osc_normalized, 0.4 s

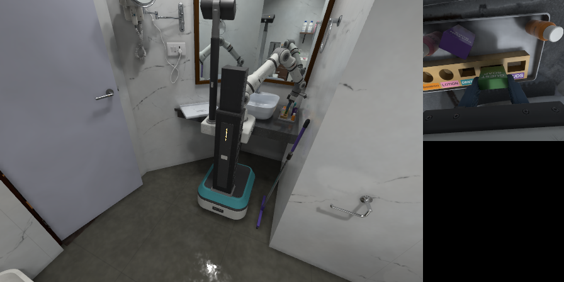R 505 -351 809, -6 20 -98, -100 6 8, 44. Base. Camera -1141 -257 1434, 77 30 -56, 38 -93 3

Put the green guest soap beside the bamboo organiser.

[0.010, -0.007, -0.034, -0.053, -0.018, 0.000, 0.30, 0.000, 0.000, 0.000]
